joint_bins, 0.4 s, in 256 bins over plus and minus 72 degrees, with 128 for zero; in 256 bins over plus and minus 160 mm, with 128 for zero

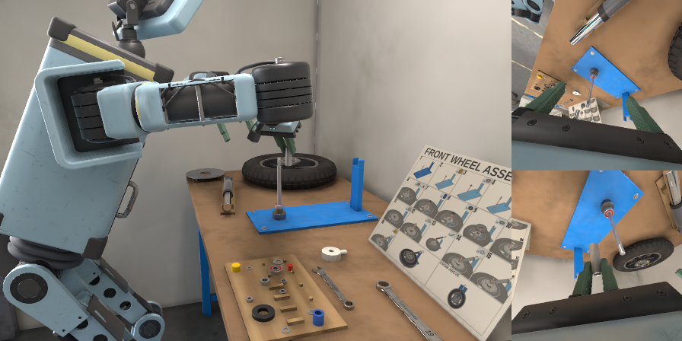R joints 122 34 -93 118 66 -62 52, 513 -27 248, 47 39 -79, -64 77 0, 17. L joints 98 68 -61 129 95 -73 -2, 433 214 257, 24 -45 -86, 88 47 0, 110. Torso joints 417. Base. Camera 134 -996 449, 27 93 -25, 96 -28 -2

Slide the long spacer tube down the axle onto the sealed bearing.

130 108 132 116 130 122 134 31 128 128 128 128 128 128 128 255 128 128 128 128
